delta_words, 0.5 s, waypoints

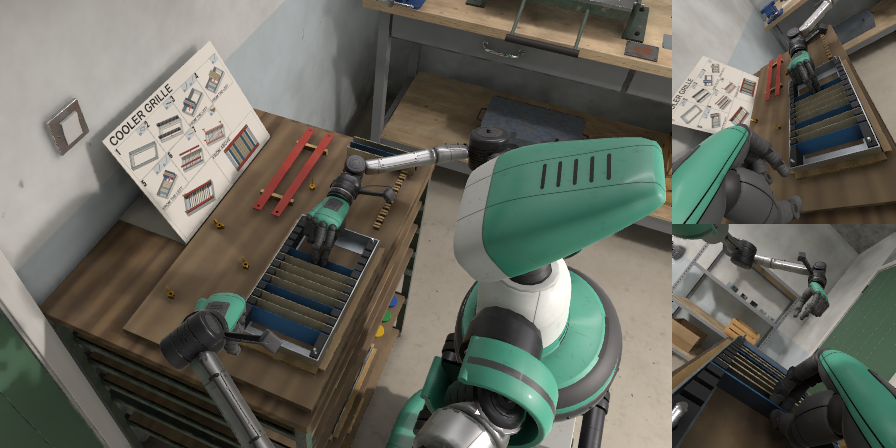R -19 1027 797, -27 76 -60, -31 -65 -69, 1, tips 15 39 124, 24 55 125, 6 55 125, -10 43 56, -22 42 51. L -156 880 512, 2 100 5, -8 6 -100, 12, tips 15 -28 124, 15 -66 126, 7 -44 74, -10 -40 66, -21 -39 60. Base. Camera 1080, 1 75 66, 100 -1 0

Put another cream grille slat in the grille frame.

R right 22 up 24 away 50 tipaway 4 tipright 2 open 5t500498500i500503500m500503500r500498504l501499503 L right 0 open 1t500500500i500500500m500500500r500500500l500500500 B500500500
